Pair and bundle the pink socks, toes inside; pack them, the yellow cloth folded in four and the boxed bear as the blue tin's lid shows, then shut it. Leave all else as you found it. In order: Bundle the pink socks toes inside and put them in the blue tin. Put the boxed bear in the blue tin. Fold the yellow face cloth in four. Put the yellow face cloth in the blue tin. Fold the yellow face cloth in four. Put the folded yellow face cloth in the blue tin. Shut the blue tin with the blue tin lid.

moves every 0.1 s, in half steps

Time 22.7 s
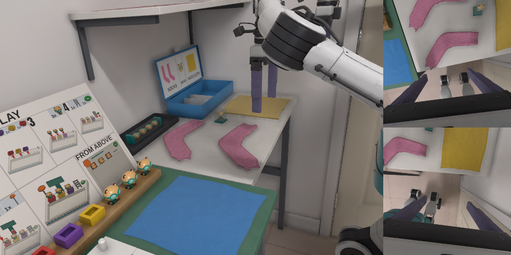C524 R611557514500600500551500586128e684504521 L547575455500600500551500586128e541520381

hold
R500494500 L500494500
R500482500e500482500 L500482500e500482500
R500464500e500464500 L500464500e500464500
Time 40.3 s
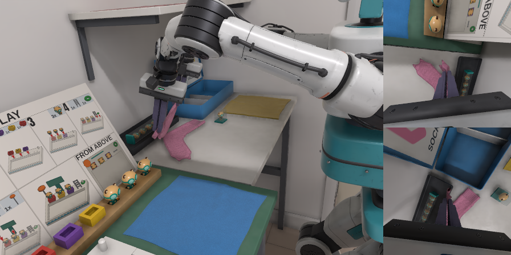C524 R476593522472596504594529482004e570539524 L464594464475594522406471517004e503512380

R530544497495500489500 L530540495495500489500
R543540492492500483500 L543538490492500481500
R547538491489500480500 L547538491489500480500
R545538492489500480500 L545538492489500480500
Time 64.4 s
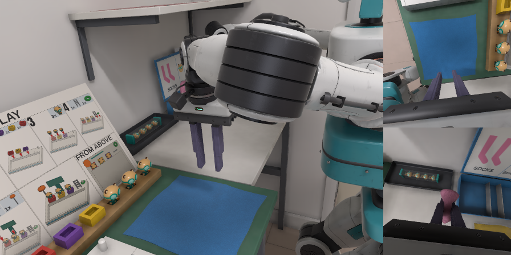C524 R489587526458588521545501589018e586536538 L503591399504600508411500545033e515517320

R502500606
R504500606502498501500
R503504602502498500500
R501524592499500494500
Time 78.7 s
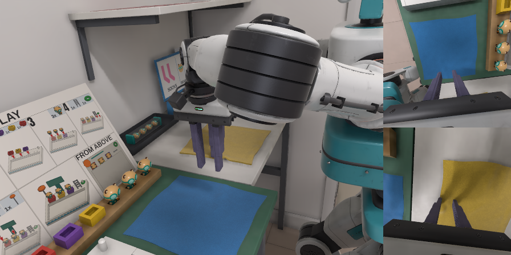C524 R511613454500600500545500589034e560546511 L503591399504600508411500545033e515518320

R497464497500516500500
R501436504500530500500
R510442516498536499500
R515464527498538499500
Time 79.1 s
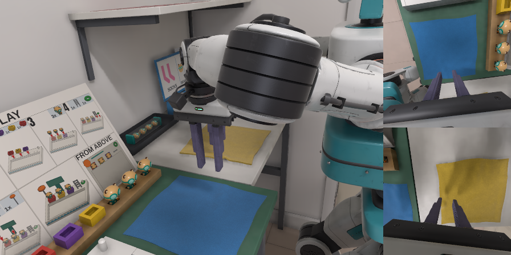C524 R512602456500600499564500577034e561541512 L503591399504600508411500545033e515518320

R516484535498538499500
R519494539498536500500
R522500540498536499500e527496539
R522502542498536499500 L501500504
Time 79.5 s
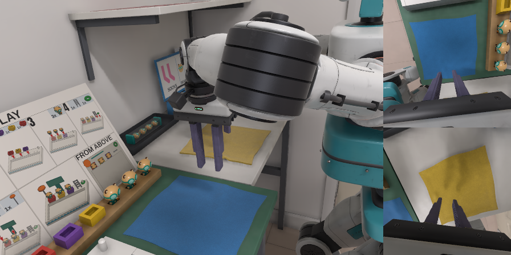C524 R516601465500600498583501556034e566540520 L503591400504600508411500545033e515517320

R522502542498536499500 L505506530
R522502542498538499500 L507512558
R520500543498538499500 L508512572
R520500543498536499500 L510512572
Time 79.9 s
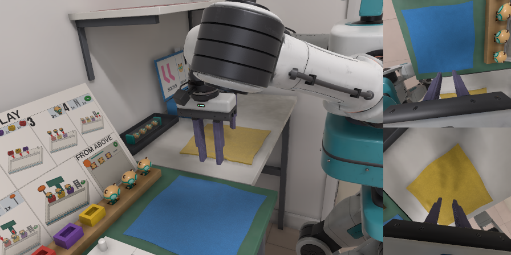C524 R521601474499600496595502530034e574540528 L505593412504600508411500545033e510513331

R522500542498536499500 L510512570
R522500542498536499500 L510512570
R520500543498536499500 L510512572e486486575
R520500543498538499500 L510512570
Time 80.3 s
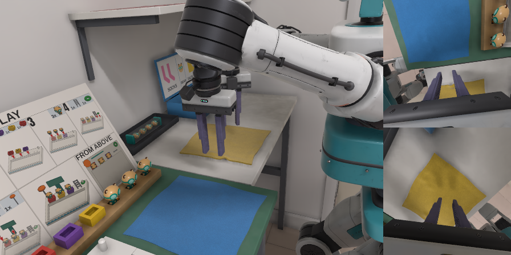C524 R525601484499600494600502502034e582541535 L507596427504600507411500545033e505510348

R520500543498538499500 L510512570
R522498540498536499500e541496525 L510512572
R522500542498536499500e543496525 L510514570
R520500543498536500497e542498523 L510512570
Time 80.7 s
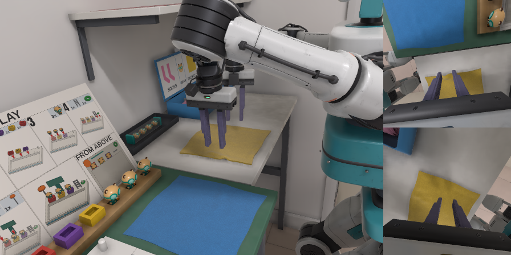C524 R530601493497600493597501474034e591541541 L509599443504600508411500545033e503510364

R520500543498536500500e544498521 L510512570
R519500539498534499500 L509512566
R512500524498522499500 L505508540
R504500507 L501502514
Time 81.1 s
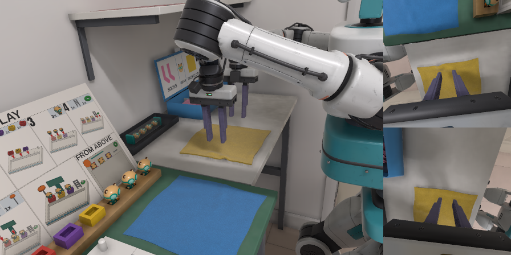C524 R533601500496600492589500455034e599541545 L511601454504600508411500545033e503512377

hold
hold
hold
hold
hold
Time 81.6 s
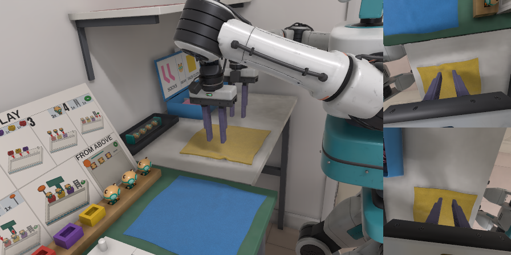C524 R533601499496600492589500455031e599541545 L511601454504600508411500545033e503512377

R493528506 L493526504
R488552509 L489552507500498500500
R487554507 L489554507
R491540504500498500500 L491540504
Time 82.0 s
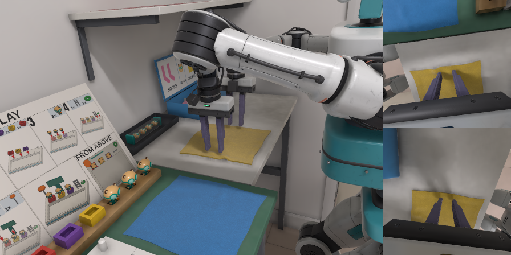C524 R531610501496600492590500456031e599545545 L508610455504600508410500544033e502516379

R497528503 L497528503
R499522502 L500522502
R500512500 L502512500500500500497
R502506500502500500490 L504506499500500500490
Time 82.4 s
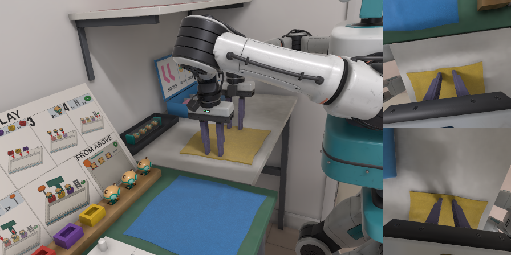C524 R531614501496600492590500456031e598547544 L508614455504600508410500544033e501518380

R504506499
R504506499500500500490 L503506497
R504506499 L503506497500500500490
R504506499500500500490 L503506497500500500490
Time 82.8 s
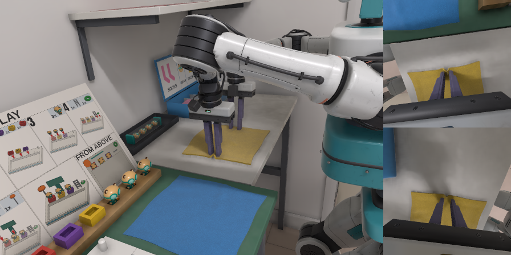C524 R531614501495600493590501456021e599547545 L509614455503600508410499544014e501518380

R506506499500500498490 L503506497500500498493
R506506499500500498490 L503506497498500499493
L503506497e503494503
R504506499500500498490
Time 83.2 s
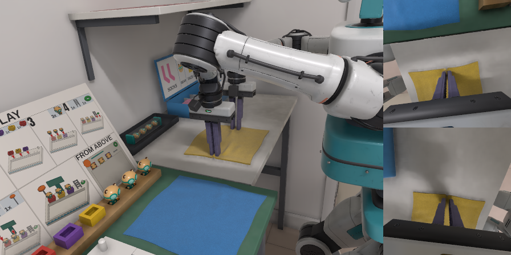C524 R532614501496600493590501456011e599547545 L509614455503600508410499544006e501517380

R502506500500500498494
R502506500500500498494
hold
hold
R515466494501502504500 L514464491503500503500
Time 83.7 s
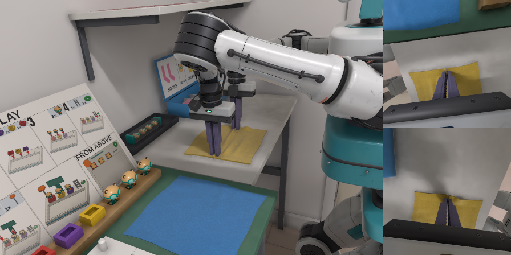C524 R532613500496600492590500456005e599547545 L509614455503600508410499544006e502517381

R528424487504502509490 L527424485504500507500
R533402484505500511500 L531404485504500509500
R534406486504500507500 L531408485504500509500
R532414487503500505500 L531414483504500507500e528442469
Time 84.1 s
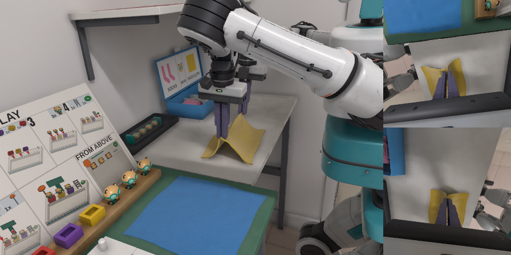C524 R538595498488599495589508456004e604540547 L516595452497599512411492544005e506505373

R529420485503500505500 L529418485501498506500
R519432492503500505500 L519432492501500506500
R502452500503500505500 L502454500501500506500
R476488512e490486494 L476488510
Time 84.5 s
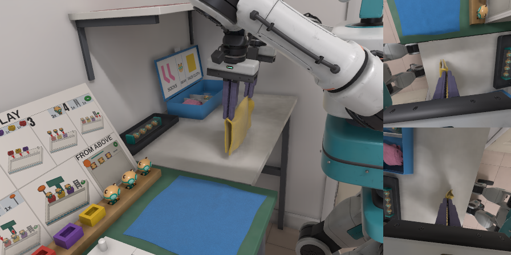C524 R542580496484599498589514456004e606533547 L519581450492599514411486543005e510497369

R454518523 L454518521
R441532528 L443534528
R441534528 L441536530
R443534530 L443534528
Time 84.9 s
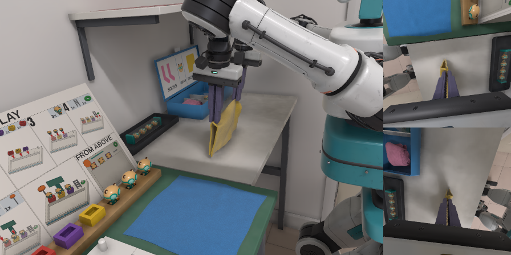C524 R531586501484599498589513456004e601535545 L508586455492599513411487543005e507503373

R441538530500500500500 L443536528500500500500
R439544530499500496500 L439544528499500496500e485536532
R437552531497500495500 L437552529496500493500
R445558527496500493500 L445558527496500491500
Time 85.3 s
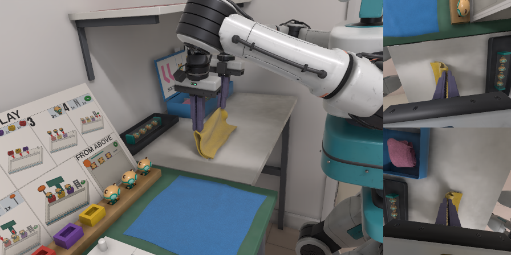C524 R518595508488599496589509456004e593539542 L495595462495599512410491544005e504511381

R454560523496500491500 L454560523496500491500
R465556516496500493500 L467554516496500493500
R476550512499500494500 L478548511499500494500
R485542507499500496500 L485542507499500496500
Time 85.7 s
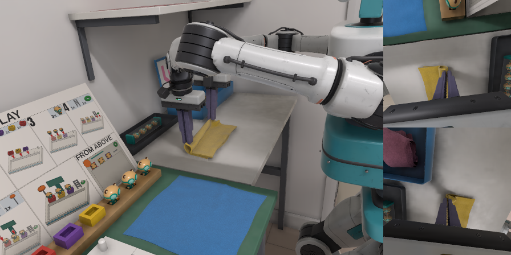C524 R510608512494600493590502456004e585544538 L487608465503600509410498544005e502523388

R491534504497500497510 L489534505500500498507
R493520504500500498508 L491520504
R493506504500500500520 L491508504500500500519
R491502506 L491502504
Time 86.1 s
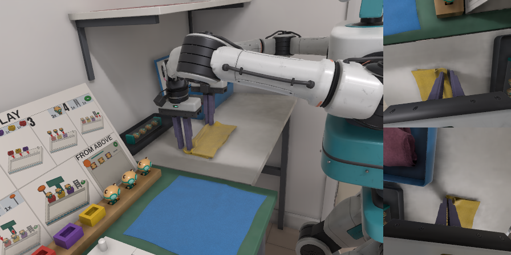C524 R508612512496600492590500456012e583546536 L485612466504600508410500544024e502527391

R489502507500500500524 L491502506498500500512
R489502505 L491502506
R491494504500498500500 L490494502
R496464499502484500500 L490460492
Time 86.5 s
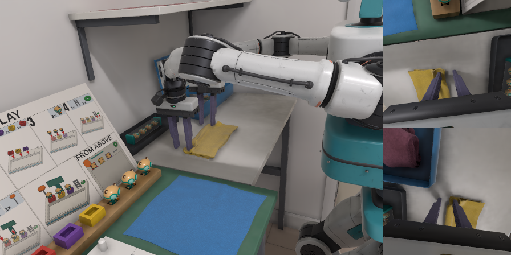C524 R505612513496600492590500456036e581546535 L483612467504600507410500544036e502527393

R498436492502470501500 L493426479502500500506
R501446485502464501500 L504426454
R502472483502462501500 L512448429500500500508e495452425
R499488480502462500500 L520470415
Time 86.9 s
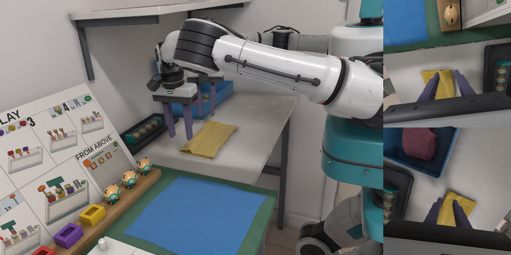C524 R505602511497600493598501481036e580542534 L483598458504600508410499544050e501518381

R501494477502462500500 L524482408498500500508
R500498475502464501500 L526488406498500499500
R500500475502464501500 L527488405500500498508
R500500473502462500500 L527488405
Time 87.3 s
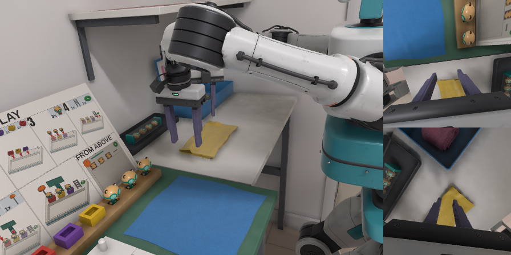C524 R506601506499600494600502509036e578541532 L489594438503600509410499544066e502513359

R500500473502462500500 L526488406498500499508
R500500473502464501500 L526488406e523496411
R500500475502464501503 L526488406498502499508e528500409
R502500473502464501500 L526488406e532510408
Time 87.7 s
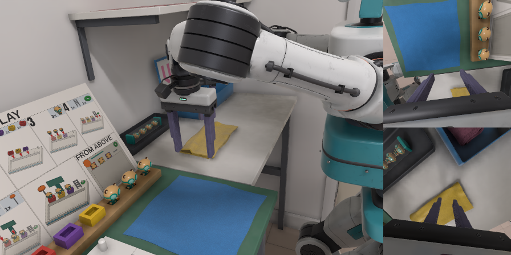C524 R506601500500600496593502537036e576541530 L494591417503600509410499544082e507513339

R500500473502464500500 L526490406498500499508e537520409
R500500475502464500500 L527488405e543528410
R500500475502462501500 L525488412e545532418
R500500475502462501500 L516494445
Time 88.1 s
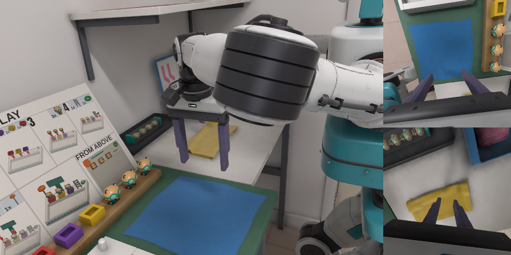C524 R506601494500600497579502562039e573541528 L500589397503600509410499545090e516519319

R500500473502464501500
R500502473502464500500 L500502498
R500500475502464500500
R500500475502464501500
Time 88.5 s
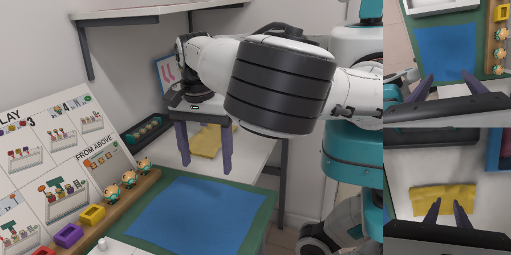C524 R506601488500600499558501581039e571540525 L501589395504600508410500545090e517520317

R500500475502466501500
R500500484500478500500
hold
hold
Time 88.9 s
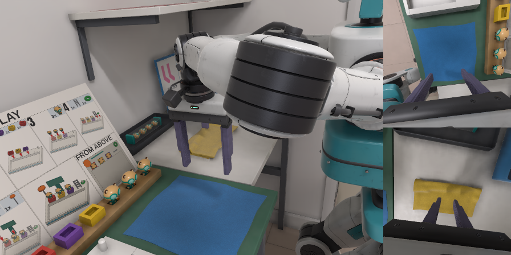C524 R506601485500600500544500590039e570540524 L501589395504600508410500544090e517520317

hold
R497526497500496500500
R494550493500492500500
R494552493500492500500
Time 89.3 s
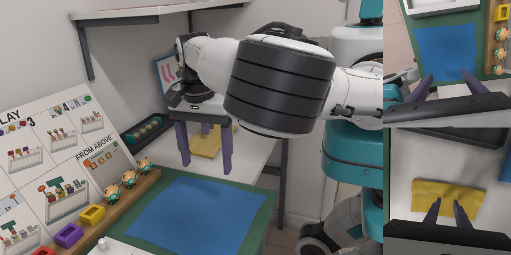C524 R505608484500600500540500591039e569543524 L501589395504600508410500544090e517520317

R495538497500494500500
R500530498
R500522498
R500512498
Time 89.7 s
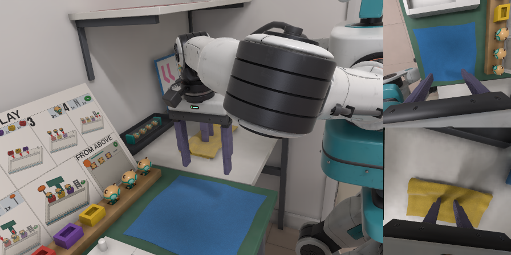C524 R505613484500600500539500592039e569546523 L501589395504600508410500545090e517520317

R500506498500500500490
R499506496500500500490
R499506496500500500490
R499506496
